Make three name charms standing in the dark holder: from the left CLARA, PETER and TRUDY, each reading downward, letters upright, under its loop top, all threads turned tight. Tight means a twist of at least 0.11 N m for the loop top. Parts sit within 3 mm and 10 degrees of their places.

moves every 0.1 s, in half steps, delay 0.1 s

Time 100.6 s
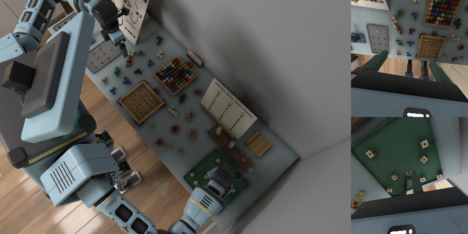C571 R533804285500600500551500414015e480741228 L429752421500600500557500418110e367712464

R541436600500476500500
R543440604500476500500
R543440604500476500500e549502603
R544448601501478497500
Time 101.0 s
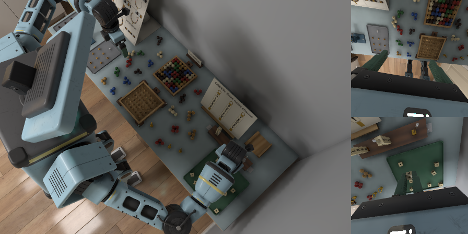C571 R543790307500600500566500425015e492745249 L429752421500600500557500418110e367712464

R542460597501482497500
R533478577
R523494553500496500500
R511502526
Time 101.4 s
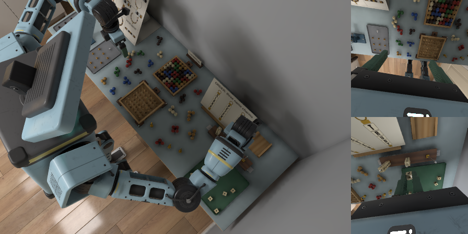C571 R551784324500600500572500431015e498743268 L429752421500600500557500418110e367712464

hold
hold
hold
hold
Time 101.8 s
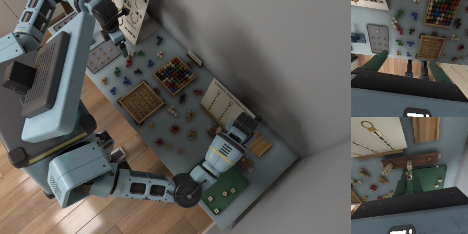C571 R551784325501600501572500431015e498743269 L429752421500600500557500418110e367712464

R500518500
R501532497
R499532498
R500528500
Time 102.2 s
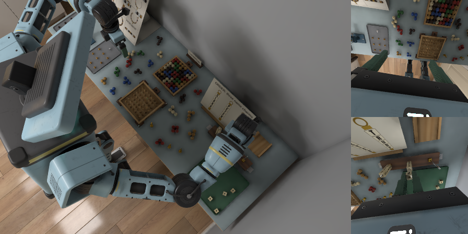C571 R551789325501600501572500431015e497745269 L429752421500600500557500418110e367712464

R500532500
R500534500499500498500
R499524498
hold
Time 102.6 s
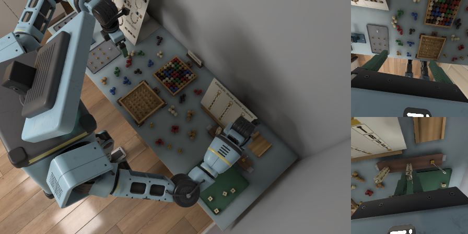C571 R551795325501600500572499431015e496748269 L429752421500600500557500418110e367712464

hold
hold
R500500500500500500510
R502500499500500500508
hold
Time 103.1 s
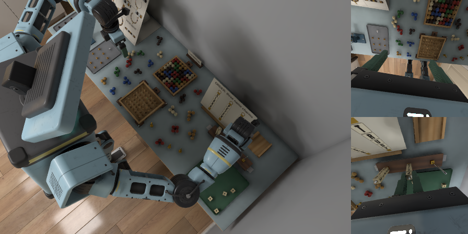C571 R551795325501600500572499431025e496748269 L429752421500600500557500418110e367712464

hold
hold
hold
R483496486
R462492468500502500500
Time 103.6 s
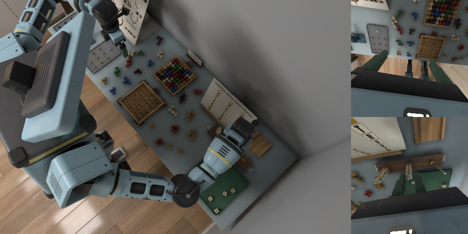C571 R551795324501600500572499431023e496748267 L429752421500600500557500418110e367712464

R442500451500512500500
R424512441501524502500
R416526438501534502500e464504402
R413538440500544500500e461498406
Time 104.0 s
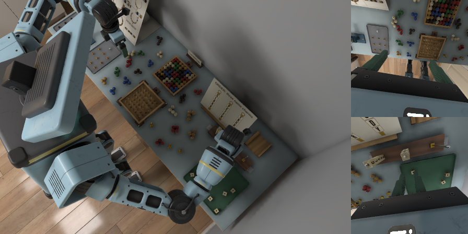C571 R537797313501600501563500422023e489750247 L429752421500600500557500418110e367712464

R409544441498548501500e458492414
R412542442499548503500
R417540444501546502500
R424540450501540502500
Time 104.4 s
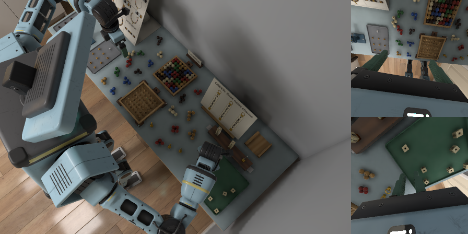C571 R517806300501600500532500405023e479746230 L429752421500600500557500418110e367712464

R447534464501528502500
R470528480501516502500
R488516492498508501500
R497504497
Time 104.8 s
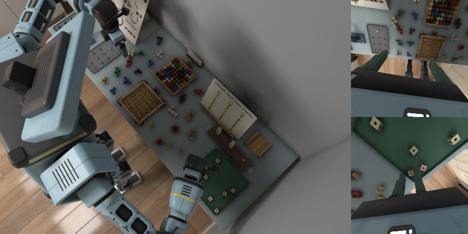C571 R506813294500600500513500401023e476743224 L429752421500600500557500418110e367712464

hold
hold
hold
R499514498500498500500
R498528496
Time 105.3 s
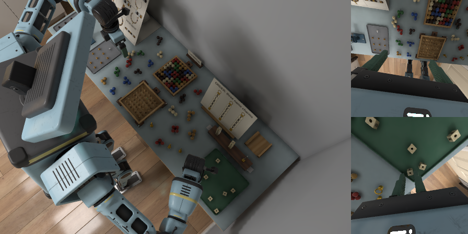C571 R506813294500600500513500401023e476744224 L429752421500600500557500418110e367712464

R498530496
R499522498
R498512501
hold
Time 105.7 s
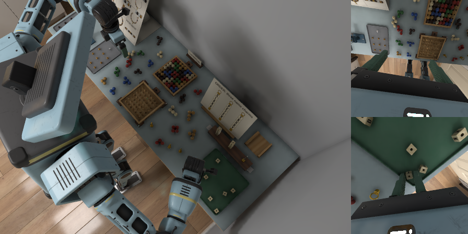C571 R506819293500600500513500401023e475746224 L429752421500600500557500418110e367712464

hold
R502500499500500500477
hold
hold
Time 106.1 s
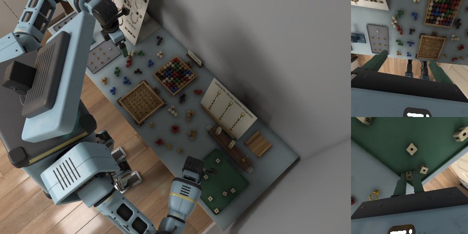C571 R506819293500600500514500401015e475746224 L429752421500600500557500418110e367712464

hold
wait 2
R501474502
R506448504502496499500
R533432510503486501500
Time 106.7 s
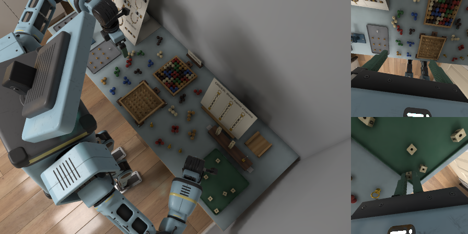C571 R507813294501600500515500401015e476743224 L429752421500600500557500418110e367712464

R562428517501478502500
R587432525500470500500
R599446527500464500500
R604450529500462500500
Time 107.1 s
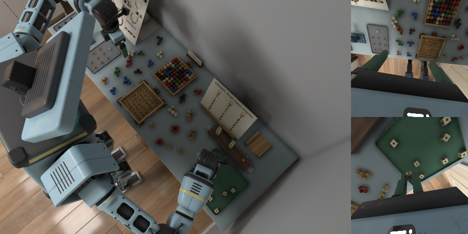C571 R524799298500600501536501407015e482745232 L429752421500600500557500418110e367712464

R602452528499462498500
R603452527499462498500
R603454527499462498500
R602462528501466497500
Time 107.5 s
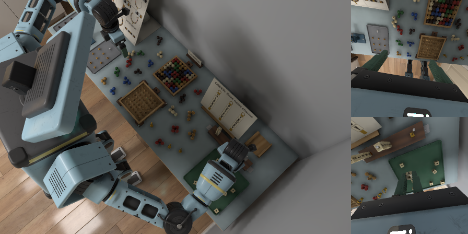C571 R548788304500600501562501422015e492745250 L429752421500600500557500418110e367712464

R597474528501476497500
R577486521498486496500
R549498513
R525504507
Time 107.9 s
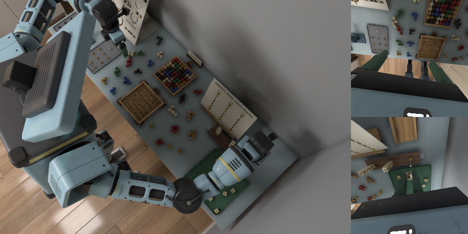C571 R564783309501600501571500430015e499739267 L429752421500600500557500418110e367712464

hold
R502502499
hold
hold
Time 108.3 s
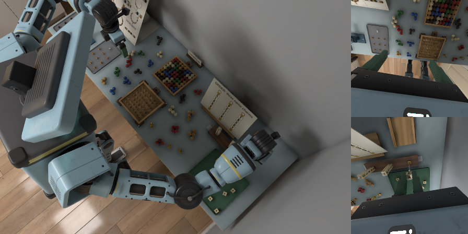C571 R565784309502600501571499430015e499739268 L429752421500600500557500418110e367712464

R500516500
R499530498
R499532498
R502526499
